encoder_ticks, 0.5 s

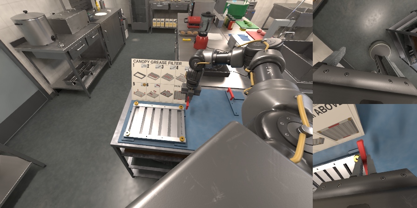R joints 92 67 -114 92 -68 0 -18, 455 -535 115, 0 0 -100, -73 -69 0, 13. L joints -28 125 23 116 -67 23 136, 418 475 325, 0 0 -100, 0 -100 0, 110. Torso joints 906. Base. Head -35 48. Camera 115 -45 701, 55 -38 -74, -57 -82 0
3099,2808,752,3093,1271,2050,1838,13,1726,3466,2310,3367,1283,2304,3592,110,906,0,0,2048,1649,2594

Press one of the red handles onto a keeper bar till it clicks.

3118,2739,717,3094,1290,2060,1654,0,1726,3466,2309,3366,1283,2305,3591,110,906,0,0,2048,1650,2594
